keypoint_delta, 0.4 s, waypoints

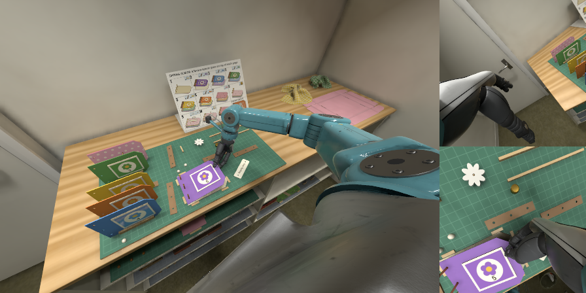R -16 530 389, -49 60 -63, 42 79 44, 0, tips 15 42 124, 21 53 126, 4 54 126. L -515 159 -88, 0 100 0, 60 0 -80, 96, tips 15 12 123, 21 -106 124, 4 -106 125. Base. Head -37 47. Camera 571, 0 73 68, 100 0 0

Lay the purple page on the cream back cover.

R501498501499500498503507502t500498500i500502500m500503500 L500500500 B500500500
